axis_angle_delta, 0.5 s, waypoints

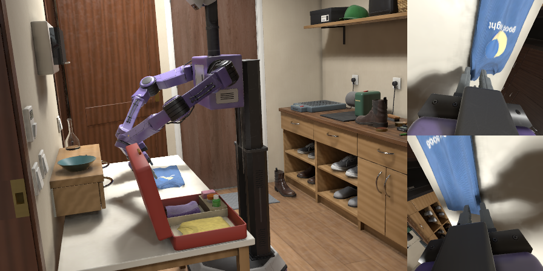R 410 -108 45, -50 3 -87, 86 -3 -50, 24. L 422 146 45, -50 2 -86, -86 3 50, 24. Base. Camera 605 2077 619, -22 -96 -20, -97 24 -7

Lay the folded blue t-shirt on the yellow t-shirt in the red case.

right position: -1.2 1.8 4.8; rotation: 0.35 -0.58 0.74 27.0; gripper: 3.5
left position: -5.6 -1.6 4.8; rotation: 0.20 -0.60 0.78 27.9; gripper: 3.5
base: 0.0 0.0 0.0
